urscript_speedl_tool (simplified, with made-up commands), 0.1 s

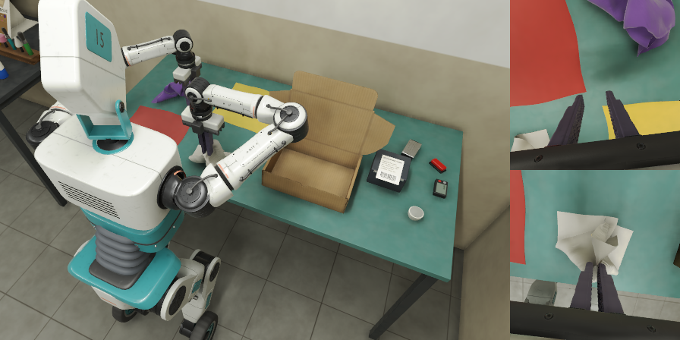R -160 913 832, 0 100 0, 92 0 -39, 9. L -246 930 1124, 0 100 0, 39 0 92, 39. Base. Camera 1018, 0 77 63, 100 -1 0

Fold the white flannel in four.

right: speedl(in_tool([-0.058, 0.001, 0.080, 0.00, 0.00, 0.00]), a=5)
right: rq_move(245)
left: speedl(in_tool([0.000, 0.000, 0.000, 0.00, 0.00, 0.00]), a=5)
left: rq_move(176)
set_base([0.000, 0.000, 0.00])
